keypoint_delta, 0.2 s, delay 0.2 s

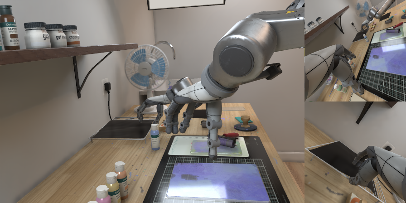R -44 349 1189, -37 93 4, -92 -38 12, 46, tips 14 20 134, 25 82 136, 7 82 136, -11 83 131. L 79 203 542, -9 99 14, 50 17 -85, 104, tips 9 10 133, 24 -109 136, 7 -112 136, -11 -113 131. Camera 406, -1 21 98, 100 7 0

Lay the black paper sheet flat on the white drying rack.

R498500501493499501494496501t500501500i500500500m500500500r500499500 L500500500498499504502501496t500500500i500496499m500500500r500500500
